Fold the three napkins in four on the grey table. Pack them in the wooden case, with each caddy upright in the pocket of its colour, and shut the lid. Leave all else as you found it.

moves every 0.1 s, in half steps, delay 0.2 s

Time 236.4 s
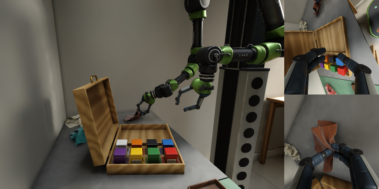C512 R503586497454588509587547484000t500494642i512507644m488507644e605498529 L551548415440576523572565474030t500524645i512477646m488477647e656483421

R524514496
R516510498
hold
hold
hold
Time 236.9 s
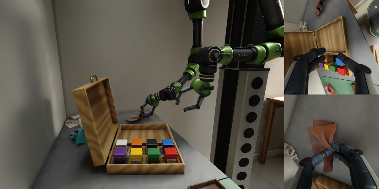C512 R509590496451587509585549484000t500494642i512507644m488507644e605498531 L551548415440576523572565474030t500524645i512477646m488477647e656483421

hold
Rt500508497m500493498
R502500499t500507497i500495498m500494498
R502500499501500502500t500506497i500496498m500495498
R504498499t500501500i500499500m500499500
Rt500492502i500507501m500506501
R504498499t500489503i500509502m500509502
Rt500486503i500512502m500512502
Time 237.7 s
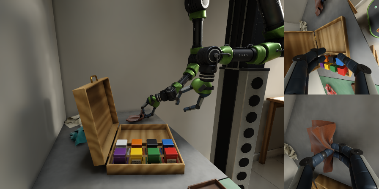C512 R510590496451587509585550484000t500494642i512507645m488507645e605498531 L551548415440576523572565474030t500524645i512477646m488477647e656483421

R504500499t500491501i500507501m500508501
Rt500493500i500507500m500507500
R504500499t500496500i500504500
Rt500496500i500505500m500504500
Ri500503500m500503500
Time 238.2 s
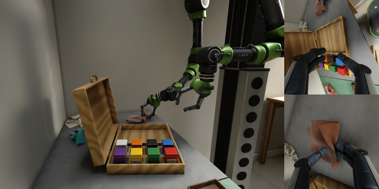C512 R510590496451587509585550485020t500481645i512518646m488518647e606498532 L551548415440576523572565474030t500524645i512477646m488477647e656483421

hold
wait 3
R506494500t500499500i500501500m500501500
R512490498t500497500i500503500m500503500
R520480497
R521474494
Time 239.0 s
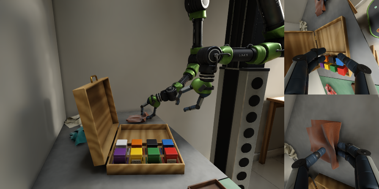C512 R511590496451587509585550485030t500476645i512523646m488523647e606498532 L551548415440576523572565474030t500524645i512477646m488477647e656483421

R523466494
R522464496t500498500i500501500m500502500
R520462497502500499500i500501500
R516460498i500502500
R514458497
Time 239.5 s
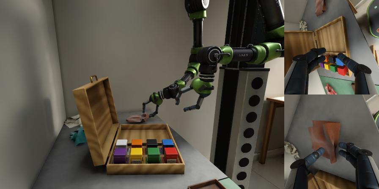C512 R515585495451587509585550484036t500473645i512526646m488526647e609497536 L551548415439576523572565474030t500524645i512477646m488477647e656483421

R512458498t500499500m500501500
R508464499
R506472500
R502482499
hold
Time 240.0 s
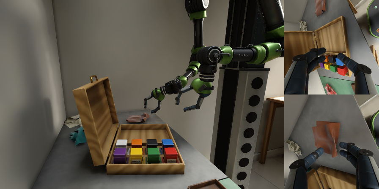C512 R517577495451587510585550485040t500471645i512528646m488528647e612495541 L551548415439576523572565474030t500524645i512477646m488477647e656483421

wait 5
R499500498
hold
hold
Rt500498501i500503501m500502501
Rt500487503i500513503m500513503
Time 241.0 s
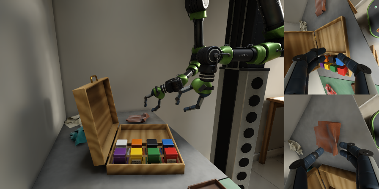C512 R517575495451587509585550485040t500471645i512528646m488528647e613495541 L551548415439576523572565474030t500524645i512477646m488477647e656483421

Rt500472504i500525503m500525503
Rt500463501i500538500m500538500
Rt500466497i500535497m500535497
hold
hold
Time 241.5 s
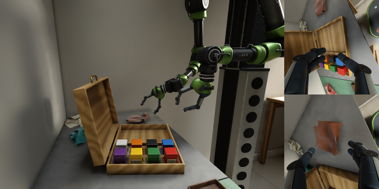C512 R517575495451587509585550485101t500440649i512558650m488558650e613495541 L551548415439576523572565474030t500524645i512477646m488477647e656483421

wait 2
R498500501t500502501i500498501m500499501
R496500501499500496500t500506502i500495502m500495502
R492500501498502494500t500504500i500495500m500495500
R490498501497502491500
R490500501499502490500t500501499i500498499
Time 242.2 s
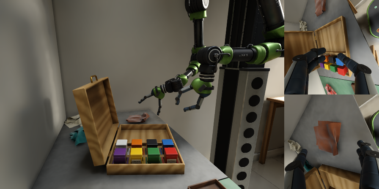C512 R517575495451587509585550485126t500427647i512572647m488573648e613495541 L551548415439576523572565474030t500524645i512477646m488477647e656483421

R490500501498502488500t500503499i500497499m500498499
R490502501498502488500i500496499m500497499
R490502501498502488500t500507500i500496500m500492500
R490502501498502488500t500504500i500495500m500496500
R490504501498500488500t500508500i500495500m500495500
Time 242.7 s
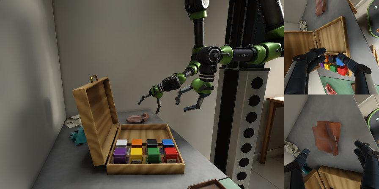C512 R515575495457590509588543483116t500432646i512565647m488566647e613496539 L551548415439576523572565474030t500524645i512477646m488477647e656483421

R490504501498502488500t500504500i500495500m500496500
R490504501496502489500t500507500i500495500m500492500
R492504501496502489500t500504500i500495500m500495500
R492506501498502488500t500507500i500491500m500492500
R492506501498502488500t500504500i500495500m500495500
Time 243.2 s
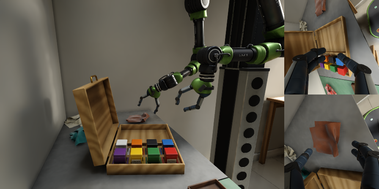C512 R514576495465593507591536481100t500441646i512559647m488558647e612496536 L551548415439576523572565474030t500524645i512477646m488477647e656483421

R492508501498502488500t500507500i500492500m500492500
R494508502498502488500t500504500m500495500
R494508500498500488500t500507500i500491500m500492500
R494508500498500488500t500504500i500495500m500495500
R496508499498502488500t500507500i500495500m500495500
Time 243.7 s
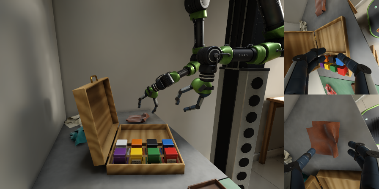C512 R512578495473596506594528479082t500449646i512549646m488548647e610497533 L551548415440576523572565474030t500524645i512477646m488477647e656483421

R496508501498502488500t500504500i500495500m500495500
R498508501498502488500t500508500i500495500m500491500
R498508501498502488500t500504500i500495500m500495500
R498508501496502489500t500508500i500495500m500495500
R498508501496502489500t500505500i500495500m500495500
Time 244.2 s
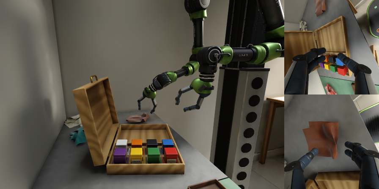C512 R511579495481598505596520478066t500457646i512541646m488540647e608498531 L551548415440576523572565474030t500524645i512477646m488477647e656483421

R498510501498502488500t500505500i500495500m500495500
R498510501498502488500t500506500i500495500m500495500
R498512501498502488500i500495500m500495500
R500512500498502488500t500505500i500495500m500495500
R500514500498500488500t500503499i500498500m500498500
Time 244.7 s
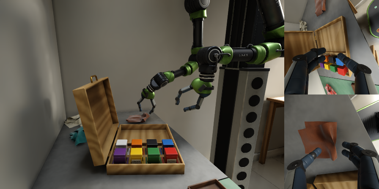C512 R511581495488599503596513477053t500465646i512535647m488534647e605498529 L551548415440576523572565474030t500524645i512477646m488477647e656483421

R500514500496500489500t500509498i500494499m500494499
R500516500496500489500t500502500i500499500m500499500
R500514500497502491500t500505499i500496499m500495499
R500512500t500499500i500498500m500499500
R501506502501502496500t500503500m500497500
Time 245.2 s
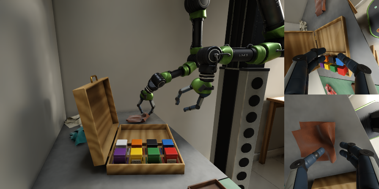C512 R511584495496600501597505476038t500473645i512529646m488528646e602498526 L551548415440576523572565474030t500524645i512477646m488477647e656483421

Rt500498501m500500501
R500500500499500498500
R500500500m500501500
hold
hold
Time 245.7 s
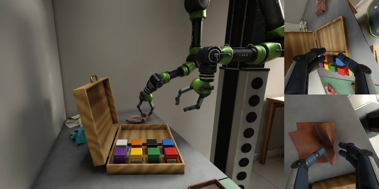C512 R511586495500600500597500475035t500474646i512526646m488526647e601499526 L551548415440576523572565474030t500524645i512477646m488477647e656483421

R500504500
R500508500
R500516500
R502522499
R503526501
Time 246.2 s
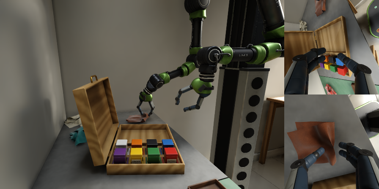C512 R511587495500600500597500475036t500473646i512526646m488526647e600499525 L551548415440576523572565474030t500524645i512477646m488477647e656483421

R503526501
R503524501
R500518500
R500512500
R500506500
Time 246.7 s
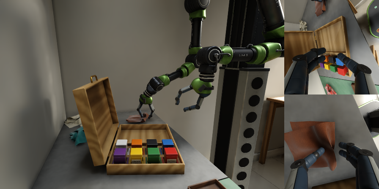C512 R511591495500600500597500475036t500473646i512526646m488526647e599499525 L551548415440576523572565474030t500524645i512477646m488477647e656483421

hold
hold
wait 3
R500504500
hold
R500506500
